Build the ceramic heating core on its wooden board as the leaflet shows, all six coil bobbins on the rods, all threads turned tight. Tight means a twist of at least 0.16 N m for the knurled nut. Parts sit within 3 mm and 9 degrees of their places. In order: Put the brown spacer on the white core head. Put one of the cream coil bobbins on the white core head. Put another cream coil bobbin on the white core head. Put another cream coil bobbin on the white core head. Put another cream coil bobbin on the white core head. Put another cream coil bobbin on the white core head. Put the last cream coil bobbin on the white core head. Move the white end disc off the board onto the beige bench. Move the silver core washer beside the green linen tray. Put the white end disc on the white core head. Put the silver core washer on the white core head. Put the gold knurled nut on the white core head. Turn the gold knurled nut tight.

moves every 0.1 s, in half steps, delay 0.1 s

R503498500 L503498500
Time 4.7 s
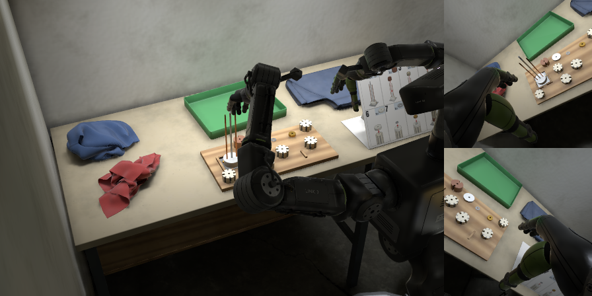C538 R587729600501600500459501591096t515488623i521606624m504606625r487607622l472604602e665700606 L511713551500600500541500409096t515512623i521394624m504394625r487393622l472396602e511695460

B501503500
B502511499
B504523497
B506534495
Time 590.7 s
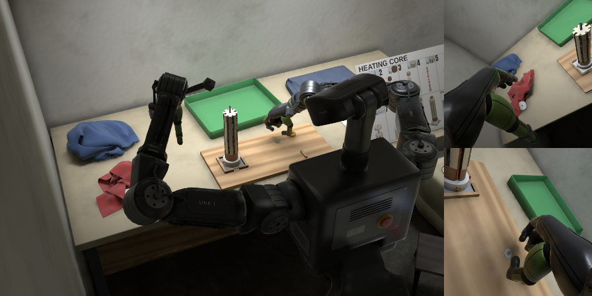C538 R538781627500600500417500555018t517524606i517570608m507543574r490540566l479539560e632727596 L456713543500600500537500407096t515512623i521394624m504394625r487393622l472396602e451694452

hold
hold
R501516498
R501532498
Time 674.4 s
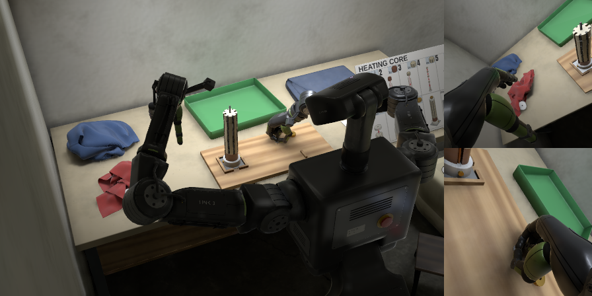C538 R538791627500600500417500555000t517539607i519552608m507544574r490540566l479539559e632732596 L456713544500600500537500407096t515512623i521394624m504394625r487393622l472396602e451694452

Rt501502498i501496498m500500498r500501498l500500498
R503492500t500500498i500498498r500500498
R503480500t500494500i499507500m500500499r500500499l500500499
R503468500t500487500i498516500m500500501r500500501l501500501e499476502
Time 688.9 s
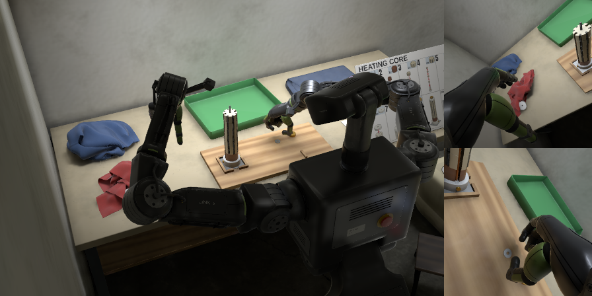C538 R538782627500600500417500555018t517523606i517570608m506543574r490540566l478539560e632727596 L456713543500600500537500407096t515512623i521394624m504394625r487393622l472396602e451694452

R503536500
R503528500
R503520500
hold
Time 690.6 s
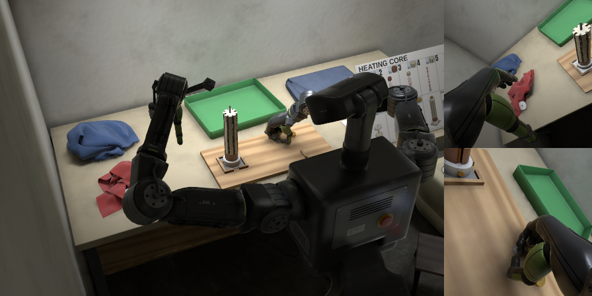C538 R538791627500600500417500555010t517526606i519557608m506543574r490540566l478539560e632732596 L456713544500600500537500407096t515512623i521394624m504394625r487393622l472396602e451694452

Ri500499499
Rt500504499i500498498m500500499r500500498l501500498
Rt500504501i500498500m500501500r501500500l501500500
Rt500504501
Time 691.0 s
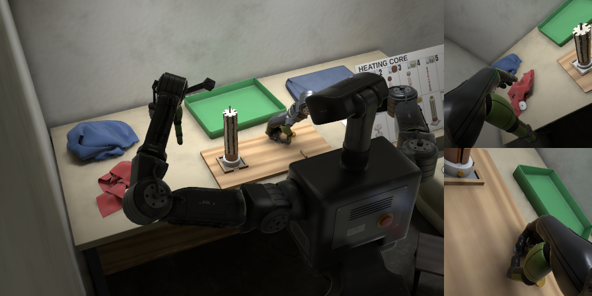C538 R538791627500600500417500555006t517527606i519553607m506543574r490540566l479539559e632732596 L456713544500600500537500407096t515512623i521394624m504394625r487393622l472396602e451694452

Rt500504501m500500501r500500501l500500501
Rt500505500
Rt500505500
Rt500505500
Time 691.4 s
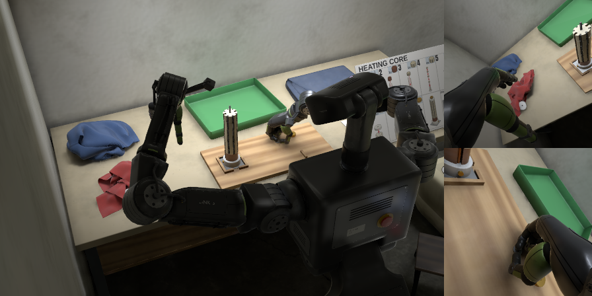C538 R538791627500600500417500555000t517533607i519552608m506543574r490540566l479539560e632732596 L456713544500600500537500407096t515512623i521394624m504394625r487393622l472396602e451694452

Rt500505500
Rt500505500
Rt500505499
Rt500505499
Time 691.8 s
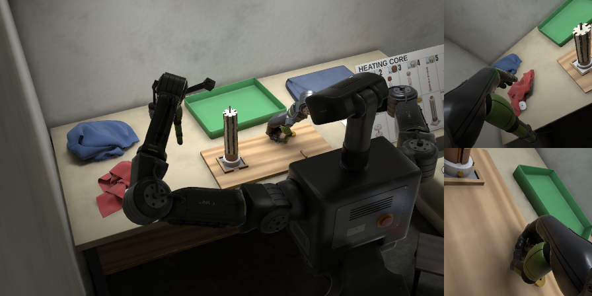C538 R538791627500600500417500555000t517538607i519552608m506543574r490540566l479539560e632732596 L456713544500600500537500407096t515512623i521394624m504394625r487393622l472396602e451694452

Rt500502499i500498499
Rt501502498i501497498m500500497r500500498l500500498
R501492498t500500499i500498499m500500498
R501480498t500494500i499507500m500500499r500500499l500500499
R502468497t500488500i498516500m500500502r500500501l500500501
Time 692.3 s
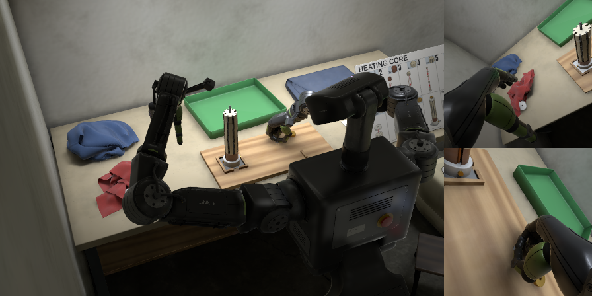C538 R538791627500600500417500555000t517540606i520551608m506543572r490540565l478539558e632732596 L456713544500600500537500407096t515512623i521394624m504394625r487393622l472396602e451694452

R504462498t500485500i498516499
R503460500t500490500i499513500e502476501
R503464500t500494500i499506500
R501474498
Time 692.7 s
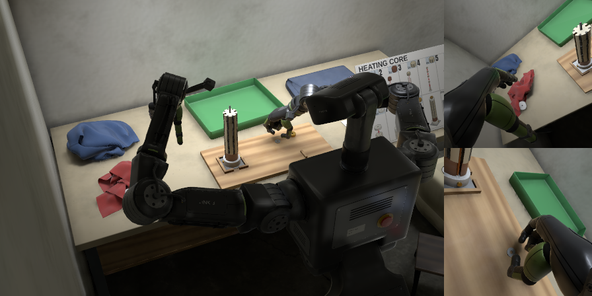C538 R538783627500600500417500555016t517525606i517569607m506543574r490540566l478539559e632727596 L456713543500600500537500407096t515512623i521394624m504394625r487393622l472396602e451694452

hold
hold
R503498500
hold
R503506500
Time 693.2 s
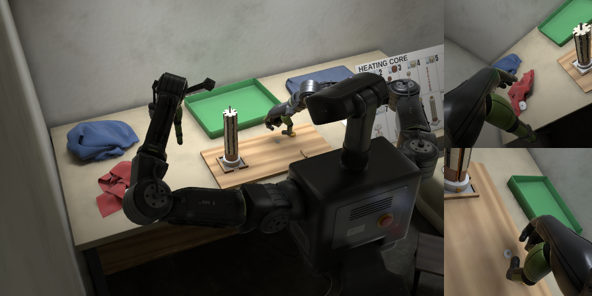C538 R538781627500600500417500555018t517524606i517570608m506543574r490540566l478539559e632726596 L456713544500600500537500407096t515512623i521394624m504394625r487393622l472396602e451694452

R503522500
R504536498
R503542500
R503534500
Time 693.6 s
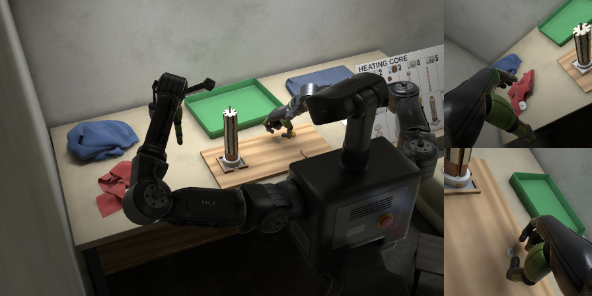C538 R538786627500600500417500555018t517524606i517570608m506543574r490540566l478539559e632730596 L456713544500600500537500407096t515512623i521394624m504394625r487393622l472396602e451694452

R503524500
R503512500
hold
hold
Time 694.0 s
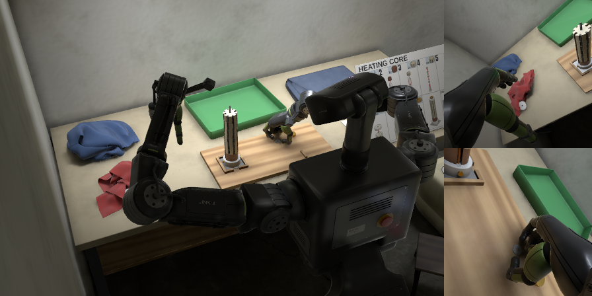C538 R538791627500600500417500555018t517524606i517570608m506543574r490540566l478539559e632732596 L456713544500600500537500407096t515512623i521394624m504394625r487393622l472396602e451694452

hold
Rt500505500i501495500
hold
hold
Ri500495500
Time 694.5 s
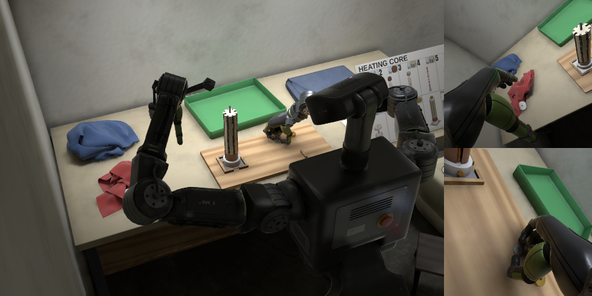C538 R538791627500600500417500555012t517528606i518566608m506543574r490540566l478539559e632732596 L456713544500600500537500407096t515512623i521394624m504394625r487393622l472396602e451694452

Rt500501500i500495500
Rt500497500
Rt500496500i501495500
Ri501495500
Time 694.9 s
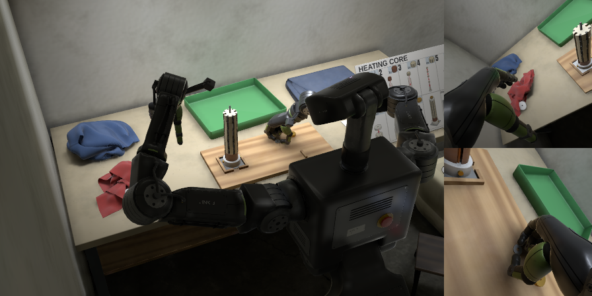C538 R538791627500600500417500555010t517527606i518561608m506543574r490540566l478539559e632732596 L456713544500600500537500407096t515512623i521394624m504394625r487393622l472396602e451694452

Ri501495500
Ri501495500
Ri500495500
Ri500495500
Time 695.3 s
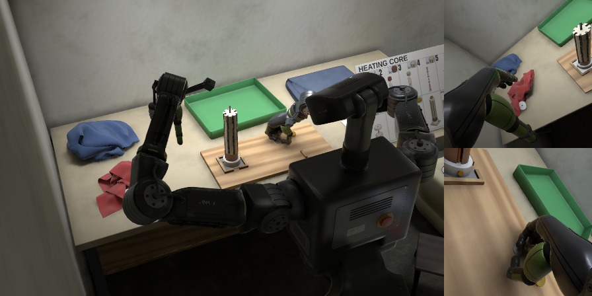C538 R538791627500600500417500555009t517525606i519554608m506543574r490540566l478539559e632732596 L456713544500600500537500407096t515512623i521394624m504394625r487393622l472396602e451694452

Rt500503499i500499499m500500499
Rt500505500i500498500m499500500
hold
Rt500505500
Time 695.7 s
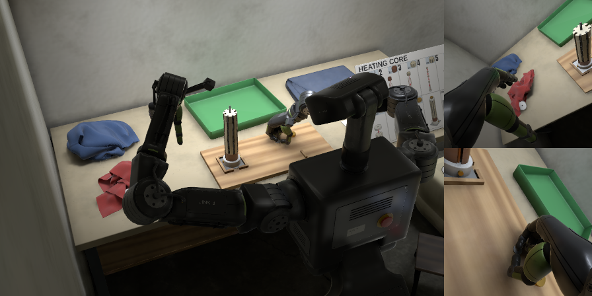C538 R538791627500600500417500555004t517529606i519552608m506543574r490540566l478539559e632732596 L456713544500600500537500407096t515512623i521394624m504394625r487393622l472396602e451694452

Rt500505500
Rt500505500
Rt500505500
Rt500505500
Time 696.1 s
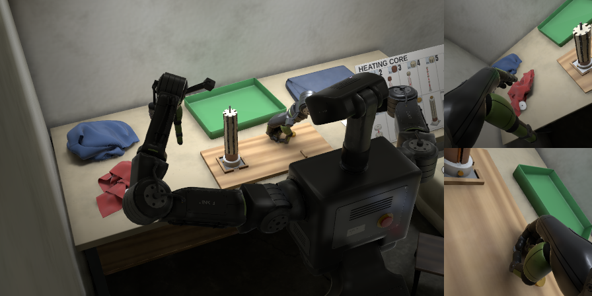C538 R538791627500600500417500555000t517535607i519552608m506543574r490540566l478539559e632732596 L456713544500600500537500407096t515512623i521394624m504394625r487393622l472396602e451694452

Rt500505500
Rt500505500
Rt500505500
Rt500501499i500498499
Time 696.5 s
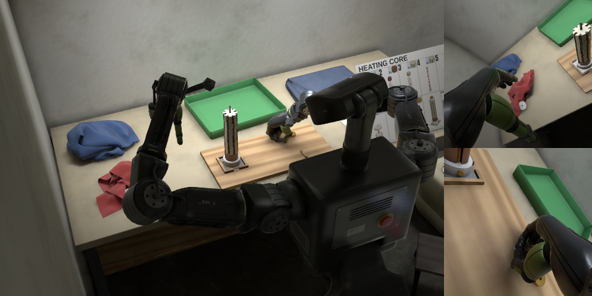C538 R538791627500600500417500555000t517540607i519552609m506543574r490540566l478539559e632732596 L456713544500600500537500407096t515512623i521394624m504394625r487393622l472396602e451694452

Rt501502498i501497498m501500498r500500498l501500499
R503492500t500500498i500498498r500500499
R503480500t500494501i499507500m500500499
R502468497t500488501i498516500m500500501r500500501l500500501
R502462497t499487501i498517500m500500502e499476502
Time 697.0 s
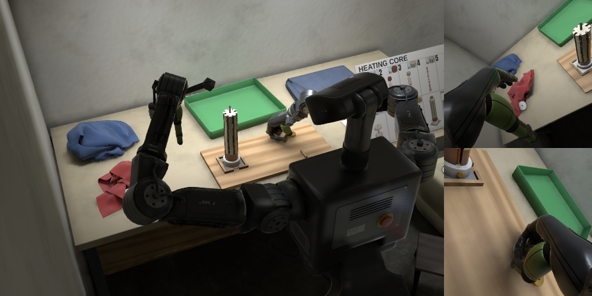C538 R538790627500600500417500555000t517539606i519552608m507543572r490540565l479539559e632731596 L456713544500600500537500407096t515512623i521394624m504394625r487393622l472396602e451694452

R503460500t500490501i499512500
R503464500t500493501
R501474498t500497499
hold
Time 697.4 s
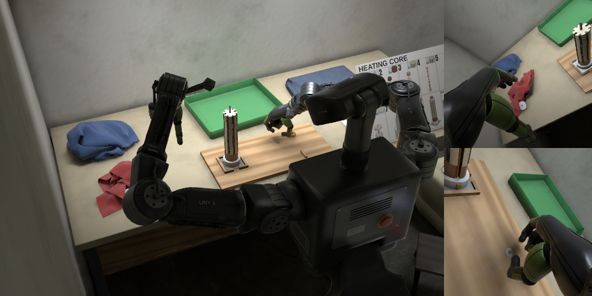C538 R538782627500600500417500555016t517525608i517569608m507543574r490540566l479539560e632727596 L456713543500600500537500407096t515512623i521394624m504394625r487393622l472396602e451694452

hold
R503498500
hold
R503506500
R501522498
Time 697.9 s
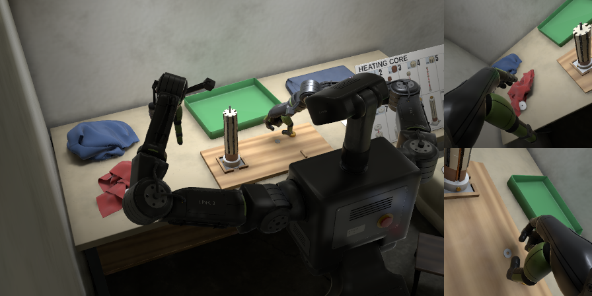C538 R538781627500600500417500555017t517524606i517570608m507543574r490540566l479539560e632726596 L456713544500600500537500407096t515512623i521394624m504394625r487393622l472396602e451694452

R501536498
R501540498
R503532500
R503524500
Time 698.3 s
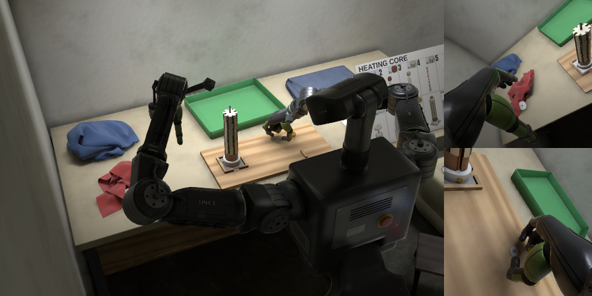C538 R538788627500600500417500555017t517524606i517570608m507543574r490540566l479539560e632730596 L456713544500600500537500407096t515512623i521394624m504394625r487393622l472396602e451694452

R503512500
R501504498
hold
hold
R503498500
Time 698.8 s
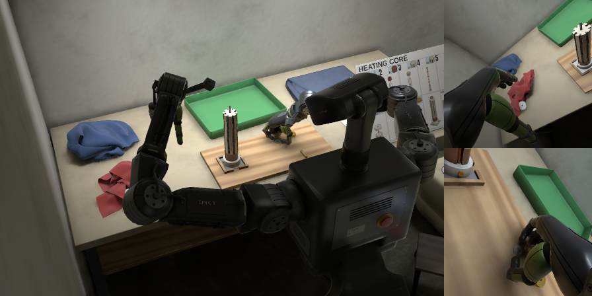C538 R538791627500600500417500555017t517524606i517570608m507543574r490540566l479539560e632732596 L456713544500600500537500407096t515512623i521394624m504394625r487393622l472396602e451694452

Rt500505500i500495500
hold
Ri500495500
Ri501495500
Ri501495500
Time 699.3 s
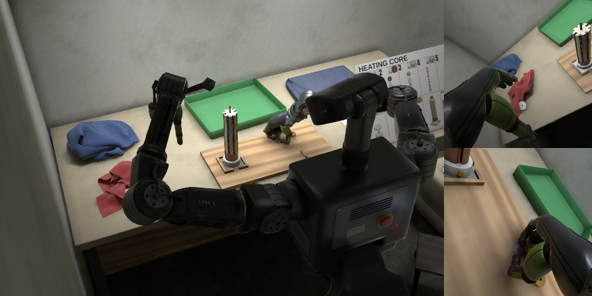C538 R538791627500600500417500555010t517529606i518564608m507543574r490540566l479539560e632732596 L456713544500600500537500407096t515512623i521394624m504394625r487393622l472396602e451694452

Rt500497500i501495500
Ri500495500
Rt500497500i500495500
Ri500495500
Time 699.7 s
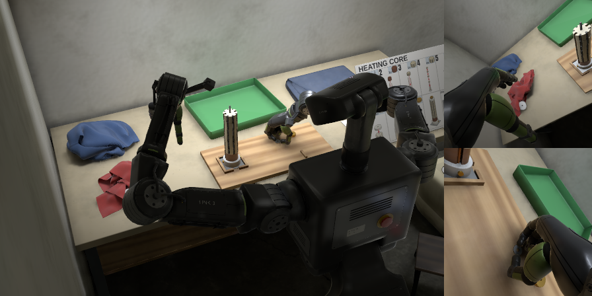C538 R538791627500600500417500555009t517526606i518558608m507543574r490540566l479539560e632732596 L456713544500600500537500407096t515512623i521394624m504394625r487393622l472396602e451694452

Ri501495500
Ri501495499
Rt500503500i500498499m500500499
Rt500504500i500498499m499500500
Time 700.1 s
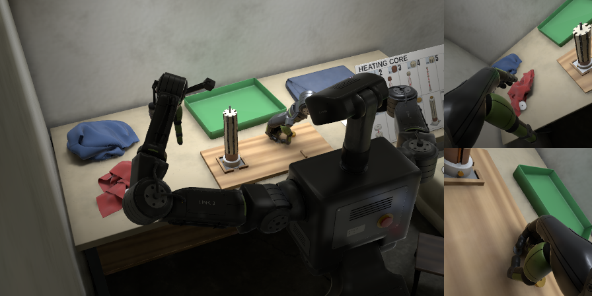C538 R538791627500600500417500555006t517526606i519552608m507543574r490540566l479539560e632732596 L456713544500600500537500407096t515512623i521394624m504394625r487393622l472396602e451694452

Rt501505500i500499500
Rt500505500m500500501
Rt500505500
Rt500505500i500499500
